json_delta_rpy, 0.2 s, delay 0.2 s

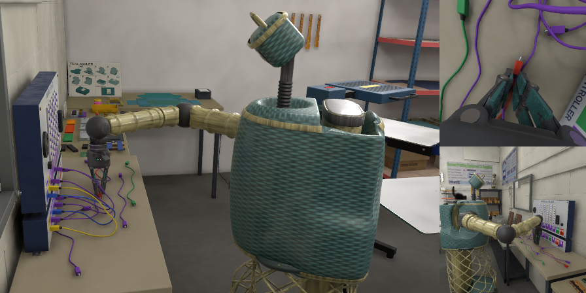R 704 -85 31, -5 10 -99, 89 45 0, 12. Base. Camera 46 1353 694, 14 -95 -30, -99 -16 5

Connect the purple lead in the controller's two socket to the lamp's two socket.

{"arm": {"position": {"x": 12.8, "y": 2.0, "z": 1.3}, "rotation": {"roll": 0.0, "pitch": 0.1, "yaw": -14.2}, "grip": 0.00}}
